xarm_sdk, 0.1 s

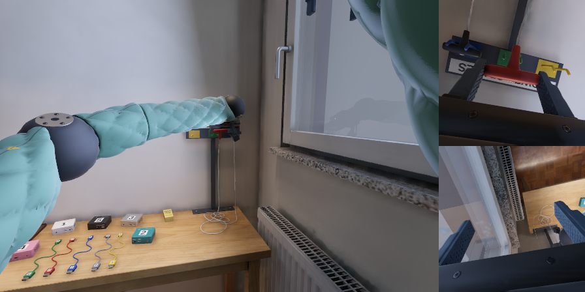R 617 -410 1532, 0 0 -100, 0 100 0, 110. L 1050 -238 1227, 90 0 -43, -1 100 -3, 69. Camera 152 -24 1285, 96 -23 -14, -23 -97 0
right.set_servo_cartesian([616.8, -409.7, 1532.2, 180.0, -0.1, 180.0])
right.set_gripper_position(850)
left.set_servo_cartesian([1050.2, -237.7, 1227.1, -175.9, 64.7, -175.7])
left.set_gripper_position(531)

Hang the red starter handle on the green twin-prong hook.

right.set_servo_cartesian([617.3, -409.4, 1532.1, 180.0, 0.0, 180.0])
left.set_servo_cartesian([1052.0, -238.2, 1234.8, -179.5, 66.4, -179.4])
left.set_gripper_position(456)
